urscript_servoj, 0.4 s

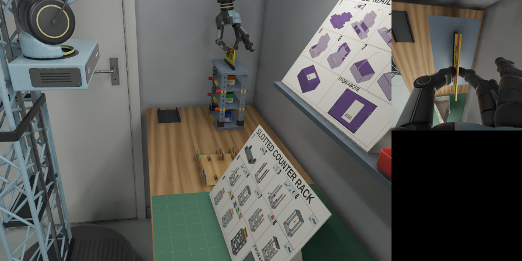R joints -31 45 4 81 -15 51 43, 746 413 1163, 14 -9 -99, 99 1 14, 0, tips 0 -11 175, 30 95 177, 0 8 178, -30 95 176. Torso joints 714. Base. Camera 349 -1068 1509, 15 88 -45, 99 -15 3
servoj([-0.5474, 0.7886, 0.0727, 1.4202, -0.2595, 0.8842, 0.7574])
rq_move(255)
set_thumb([0.000, -0.011, 0.175])
set_index([0.030, 0.095, 0.177])
set_middle([0.000, 0.008, 0.178])
set_ring([-0.030, 0.095, 0.176])
set_torso([0.714])
set_base([0.000, 0.000, 0.0000])

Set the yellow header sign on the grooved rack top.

servoj([-0.5292, 0.7855, 0.0888, 1.4354, -0.2416, 0.8511, 0.7456])
set_thumb([0.000, 0.010, 0.164])
set_index([0.030, 0.094, 0.177])
set_middle([0.000, -0.025, 0.157])
set_ring([-0.030, 0.094, 0.176])
set_base([0.000, 0.000, 0.0002])
